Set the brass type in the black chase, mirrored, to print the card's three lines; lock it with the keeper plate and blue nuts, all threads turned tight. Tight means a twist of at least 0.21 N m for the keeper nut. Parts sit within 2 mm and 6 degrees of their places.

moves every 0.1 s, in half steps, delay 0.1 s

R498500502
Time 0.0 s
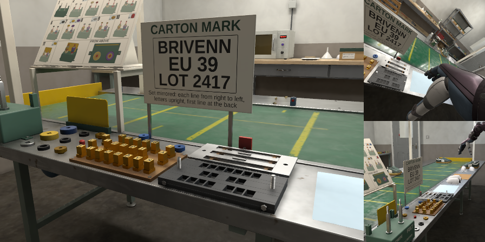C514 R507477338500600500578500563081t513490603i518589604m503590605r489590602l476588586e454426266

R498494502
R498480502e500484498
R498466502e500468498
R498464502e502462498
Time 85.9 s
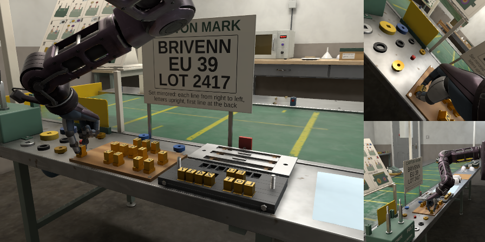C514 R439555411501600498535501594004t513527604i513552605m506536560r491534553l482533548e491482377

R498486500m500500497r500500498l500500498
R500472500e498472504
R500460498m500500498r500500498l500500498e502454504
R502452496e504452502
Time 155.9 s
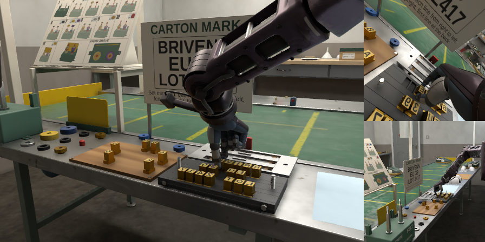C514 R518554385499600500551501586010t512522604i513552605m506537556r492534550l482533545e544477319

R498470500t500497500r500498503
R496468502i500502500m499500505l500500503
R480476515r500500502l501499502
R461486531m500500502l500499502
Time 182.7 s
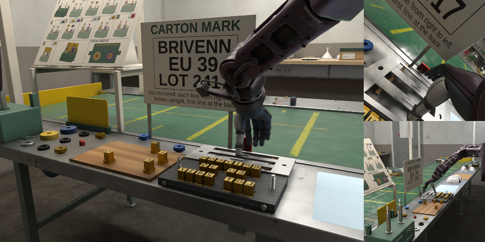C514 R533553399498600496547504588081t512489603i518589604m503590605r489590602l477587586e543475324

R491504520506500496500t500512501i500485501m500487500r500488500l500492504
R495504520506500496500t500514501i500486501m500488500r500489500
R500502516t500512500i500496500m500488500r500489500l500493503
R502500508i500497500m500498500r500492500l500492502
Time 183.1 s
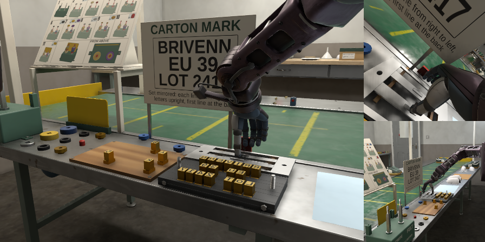C514 R532554403500600500547500588059t513504605i518574606m503576605r489577602l477579590e542477327

Rt500504500i500497500m500496500r500497500
Rt500508500i500495500m500498500r500497500
Rt501518498i500491499m500494499
Rt500505500i500498500m500499500
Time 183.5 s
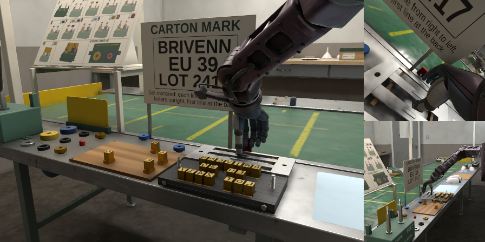C514 R533554403500600500547500588044t513514604i518569605m503571605r489572602l477572592e542477327

Rt500494500i500502500m500499500
hold
Ri500502500
Rt500495500i500503500m500503500r500503500l501501501
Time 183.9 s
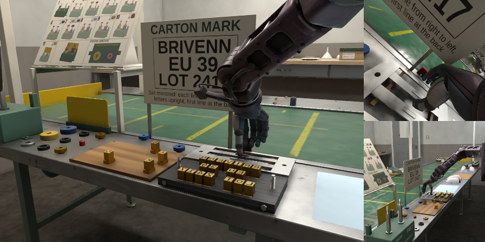C514 R533554403500600500547500588048t513509604i518570605m503570605r489571602l477573591e542477327

hold
Rr500502500
Rl500501500
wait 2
R498508502
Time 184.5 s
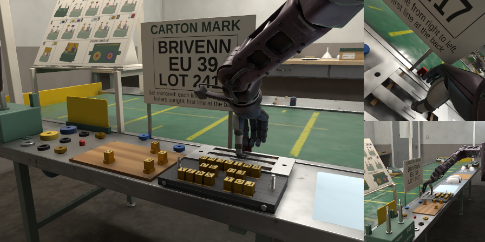C514 R533554403500600500547500588055t513506605i518573605m503573605r489574602l477575592e542477327

R500516504
R500518504
R500514502
R500518502498500500500
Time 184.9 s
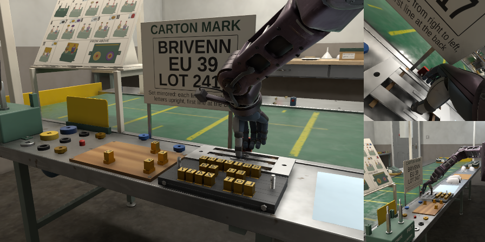C514 R533555404500600500547500588056t512504604i518573605m503572605r489574602l477575592e541478328

R500522502496500502500
hold
Rt501504501m501502501
hold
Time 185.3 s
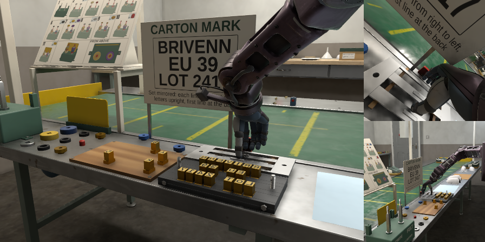C514 R533556404498600498548503588057t512503604i518573605m503572605r489574602l477575592e541477329

Rt501505501
hold
R498514498502500496500t501506501
R498504498506500494500
R498498498m502501500
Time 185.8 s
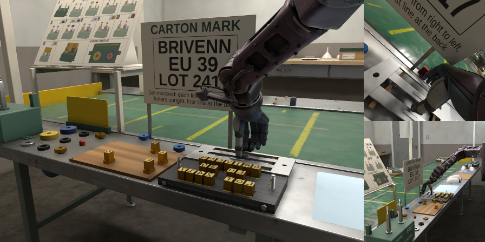C514 R533555404499600498548502588057t512504605i518573605m503574606r489574602l477575592e541477329

R498498500506498496500t501506500
Rm501500499
Rt500499499
Rt499496500
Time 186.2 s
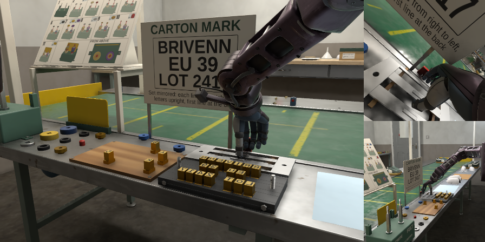C514 R533555404500600501547499588050t513510605i518573605m504573605r489574602l477575592e541478327

Rt499498500i500498500m500499500r500498500l500498500
hold
Rl500499500
hold
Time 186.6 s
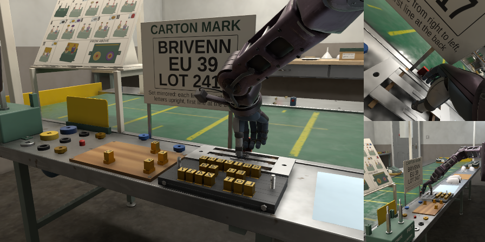C514 R533555404500600501547499588051t512507605i518571605m504571605r489572602l477573592e541478327

hold
R500502500
R500502502
R500506502
R498510502m500501500
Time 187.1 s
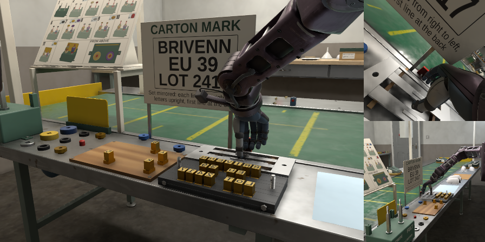C514 R533556405501600501547499588051t512507605i518571605m503570605r489572602l477573592e541478328

R498512502496500502500
R496510502494500504500
R498506502
hold
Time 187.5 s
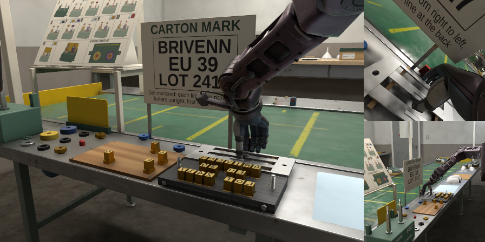C514 R533558405499600499547502588051t512507605i518571605m503571605r489572602l477573592e541479329

hold
hold
R494500496t500504500i500495500m500495500r500495500l500496500
R494500494
Ri500495500r500495500l500496500
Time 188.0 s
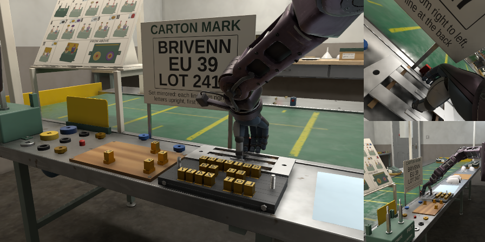C514 R533558404499600499547502588046t512510605i518568605m503568605r489568602l477570592e541479329

Rt500504500i500495500m501495500r500495500l500496500
Rt500504500i500500499m500495500r500495500l500496500
R498498498t500504500i500501500m500495500r500495500l500496500
R498492498502500498500i500497500m500499500r500499500l500495500
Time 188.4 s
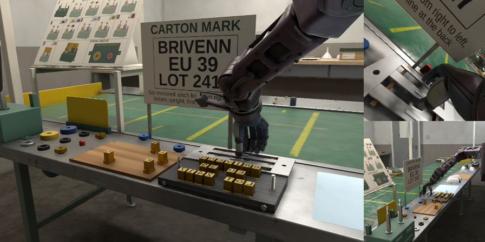C514 R533558404499600498547502588041t512511605i518566605m503564605r489564603l477565592e541479329

R498488498t501515497i500491499m500498499r500498499
R498488500502500498500t502525494i500486498m500495499r500496499
Rt502528493i499486497m500493498
Rt501528493i499484497m501491498l500497500
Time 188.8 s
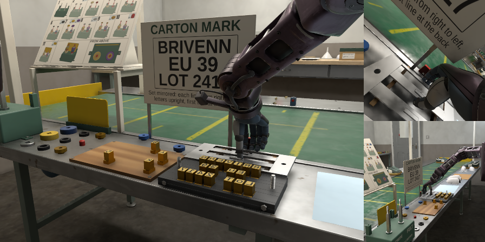C514 R533557404500600500547500588038t513514605i518564605m503564605r489564602l477562592e541479328

hold
Rt501527492
R496494498
R496486498
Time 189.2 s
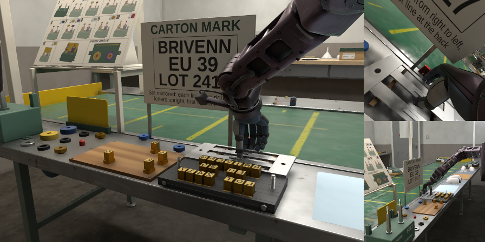C514 R533557404500600500547500588037t513514605i517564605m504564605r489563602l477559592e541479328

R496478496
R496474496
R496472496
R496472498
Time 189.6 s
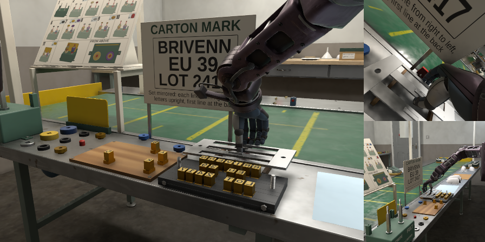C514 R533552403500600500547500588037t514514605i517564605m504564605r489563602l477559592e542476326

R496478498
hold
Rt500527492r501496499
R498498500
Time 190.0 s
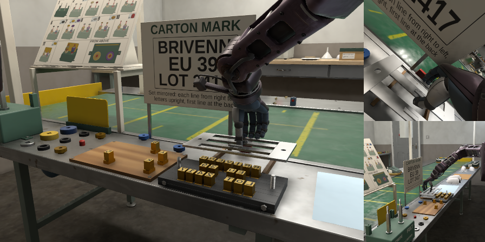C514 R532549403500600500547500588037t513514605i517564605m504564605r489563602l477559592e542475325

hold
R494498492
R475498457500500502500e509494468
R454498419500498504500
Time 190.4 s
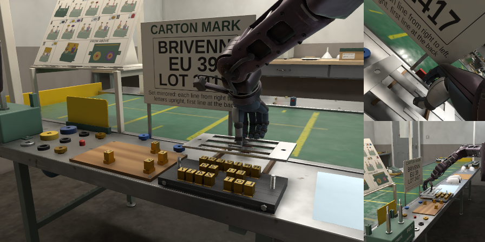C514 R531550400499600500547500588037t513514604i517564605m504564605r490563602l477559592e543474323

R441500396502498504500
R443502400502498504500
R464502437t499527492i500484496r500497500
R485500476
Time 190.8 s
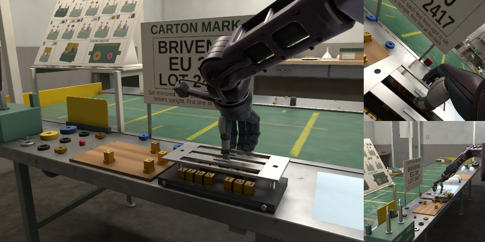C514 R521550382497600502546500589037t513514604i517564605m504564605r490563602l477559592e545477309

R496500498
hold
hold
hold
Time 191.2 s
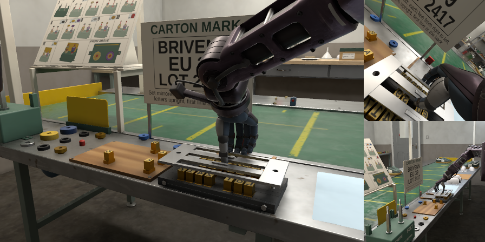C514 R521550382497600501546501589037t511514604i518563605m504564605r489564602l477559592e545477309

R498500500498506498500
R496502502496510496500
R496504502498508498500t503528493i500485497m500491498r500495499
R498504502
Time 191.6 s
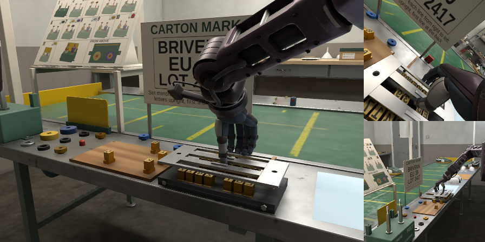C514 R520551382498600500550501587037t511514604i518563605m504564605r489564602l477559592e545477311

R498506500
R498508500
hold
hold
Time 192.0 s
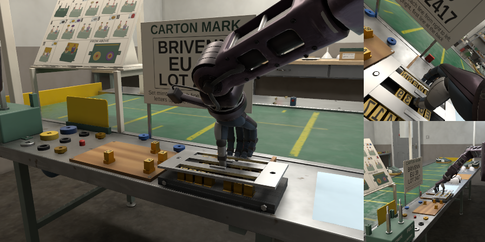C514 R520552382498600500550501586037t512513605i518563605m504563605r489564602l477559592e545478312

hold
R498490498502500504500
R500482498506498508500
R500484498506498508500
hold
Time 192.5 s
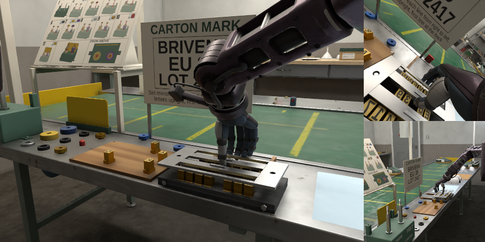C514 R521550382495600502550500587037t512513605i518563605m504563605r489564602l477559592e545477308

hold
hold
R498500502496500496500
R498502502494498494500
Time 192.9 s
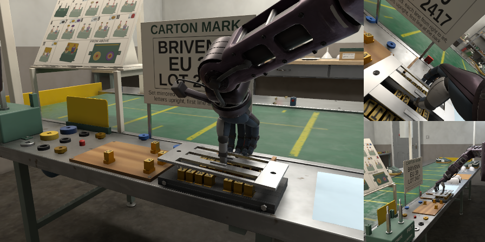C514 R521550382494600503550501587037t512513605i518563605m504563605r489564602l477559592e545477309

R496502502
R496502500
R498506500
R498508500
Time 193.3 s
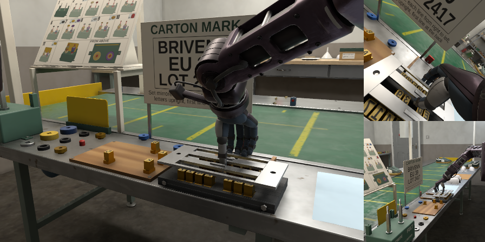C514 R520551382496600500549501587037t512513605i518563605m504563605r489563602l477559592e545477310

hold
R498500500
hold
hold
R498502500498500498500t503528492
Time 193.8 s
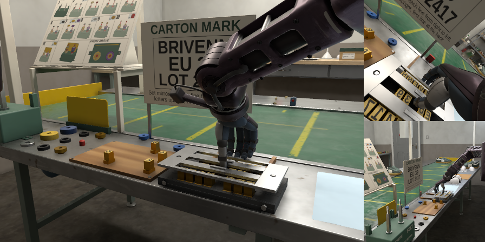C514 R521552382496600501549501587037t512513605i518563605m504563605r489563602l477559592e545478310

R498506500
R498512500e498502510
R498516498e498504508
R498514498
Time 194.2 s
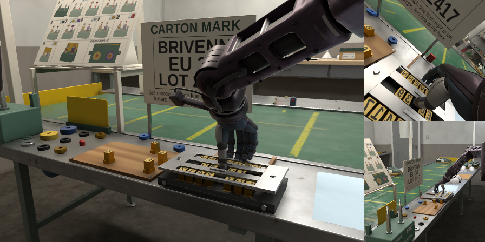C514 R521554382497600500549502587037t513513605i518563605m504563605r489563602l477559592e545479312

R498510500
R498504500
hold
hold
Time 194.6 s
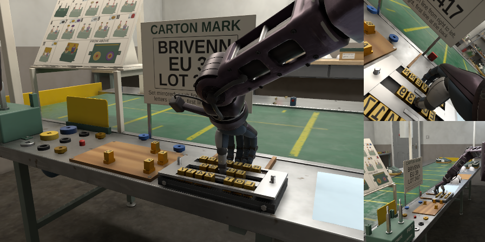C514 R521556382497600500549501587037t513513605i518563605m504563605r489563602l477559592e545479312

R498504500t501515498i499492499m500496499r500498500
Rt500501500i500499500m500499500r500499500
Rt500498500i500502500m500502500r500502500l500502500
Rt500496500i500504500m500504500r500504500l500505500
Rt500492500i500508500m500509500r500509500l500514500
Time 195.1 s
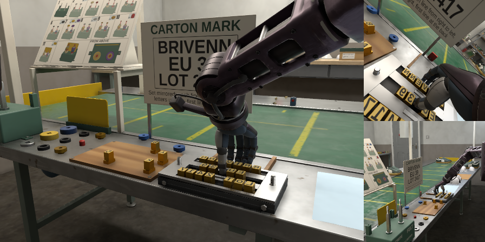C514 R521556382497600500549502587041t513512604i518566606m504566605r489565602l477561592e545479312

Ri500507500r500507500
Ri500504500m500504500r500504500
hold
R498496498i499499500m500499500
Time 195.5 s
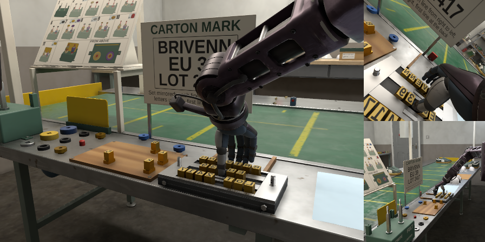C514 R521556382497600500549502587053t513507605i518572606m503572605r489572602l477573592e545479312

R496486498
R498470498
R498458500t500502500
R486462518
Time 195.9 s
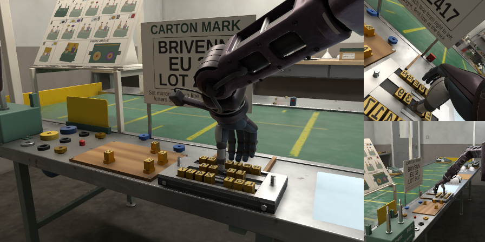C514 R521551382497600500549502587054t513505605i517571606m503572605r489572602l477573592e545477311

R463478547t500503500
R457492553
R473500533
hold
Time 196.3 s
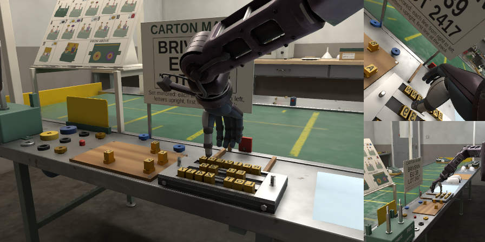C514 R514548390497600499549502587052t513507605i517571606m503572605r489572602l477573592e543476321

hold
hold
R498496500
R498488500e500486500
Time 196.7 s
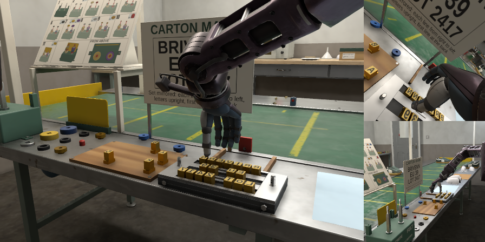C514 R514548390497600500549502587052t513507605i517571606m503572605r489572602l477573592e543476321

R498474500e500468502
R498462500e500460500
R498462500e500464498
R498474500e500472500
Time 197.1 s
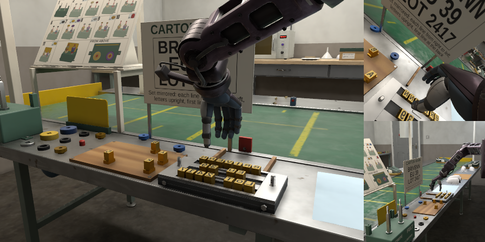C514 R515542390497600500549502587052t513507605i517571606m503572605r489572602l477573592e543469321

hold
hold
hold
hold
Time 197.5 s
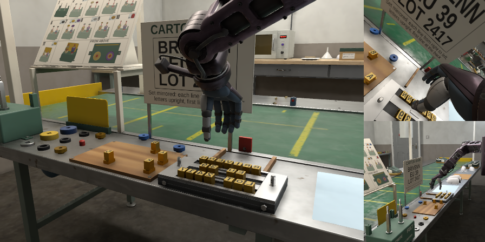C514 R515540390497600500549502587052t513507605i517571606m503572605r489572602l477573592e543468321

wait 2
Rt500497500i501504500m500502500r500497499
Rt500491500i502511500m501507500r500483493l501489500
Rt500485499i502515499m501513500r502466477l504469492
Rt500485499i502513499m502515500r502467462l506459471
Ri501508498m501512499r503480461l504472461
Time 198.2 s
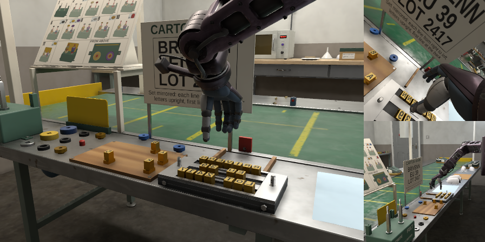C514 R515540390497600500549502587073t513497605i519584605m504581606r489546589l479552589e543468321

Rr502494475l502490468
Rm500502500r500499490l500501486
Ri500501500r500500498l500500496
Rr500500499l500500497
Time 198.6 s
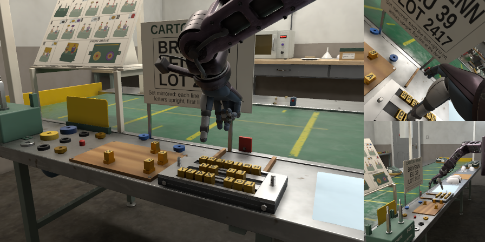C514 R515540390497600500549502587081t513490603i520589604m505590605r492534557l482533553e543468321

R492500506502504500500t500513501i500489502m500491500r500500499
R477504523506516498500t500517501i500484501m500488499
R461512547510528498500m500489500
R442518571516542500500t500512500i500490500m500488500e459538603
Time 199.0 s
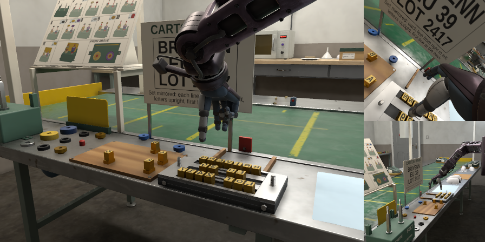C514 R512541393498600503555499584064t513502605i520577606m505580605r492534556l482532550e541471328

R432522582518548500500i500490500m500488500e439528626
R428522586520552503500t500507500i500495500m500488500e416508640
R428520586522552505500i500496500m500495500e396476641
R428510586524552507500t500502500m500499500e383464629
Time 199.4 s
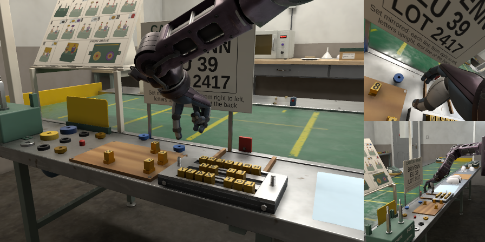C514 R499546410499599515580491559043t513512604i520567605m505567605r492534556l482532550e525473356

R428502586524552507500t501514498i499492499m500495499r500500499l501501499e373472609
R426500586528552511500t500502500i500498500m500498500r499500500l501500500e374492587
R426498584528550513500t500499500r499500500e380506565
R428500584526550515500t499494501r500500501e387526547
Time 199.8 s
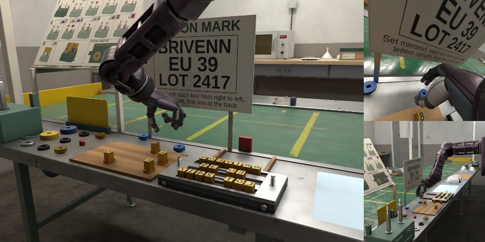C514 R484547428502594533596489525032t513519604i519563605m505564605r491534555l482533550e500470374

R430508582522546517500e393546531
R444536567514536514500e402574515
R461554547508526510500e416588500
R481540522e450560495
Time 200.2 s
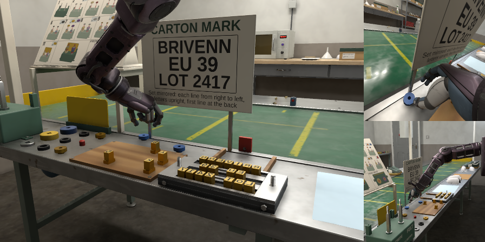C514 R472551444504590543600498495038t513514605i520565605m505564605r492534556l482532550e479483378

Re486524496
R502502500500498500500i500498500
Ri500497500
hold
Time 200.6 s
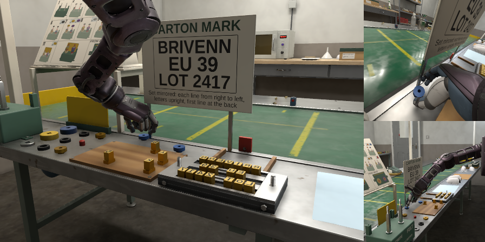C514 R470555446504590543600500491039t513514605i520566606m505564605r492534556l482532550e477486378

Ri501497500
R492494492498494498500
R485488480494486492500i501497499e506466508
R481484471486472484500i500496499
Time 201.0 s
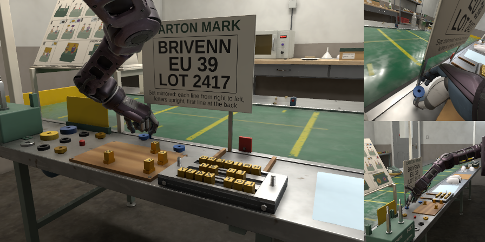C514 R470554445504590543600499494038t513514605i520566606m505564605r492534556l482532550e478484378

R483484472481458477500i500499500
R487486474475444473500i499501500e524470503
R487488478473430471500e538482497
R488492482473418471500i500501500e556496489
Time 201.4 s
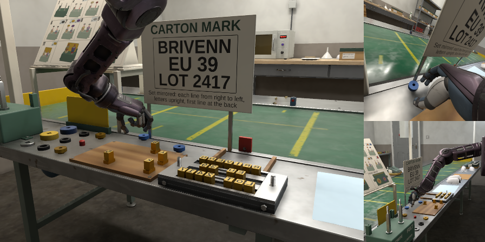C514 R466552439507595531595484527037t513514605i520563605m505564605r492534556l482532550e482477379

R488492488475408471500e573510480
R492496492477404471500e581524470
R496496496481400469500e577504470
R500500502485402468500
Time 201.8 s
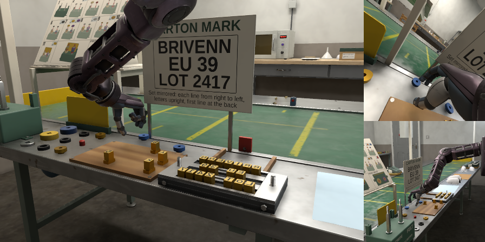C514 R465551436511597520554478581038t513514605i520564605m505564605r492534556l482532550e498479374

R500502506487402466500e547480481
R502506510487408466500e547504475
R506510512487416464500e537516477
R510512518489428462500e516514488
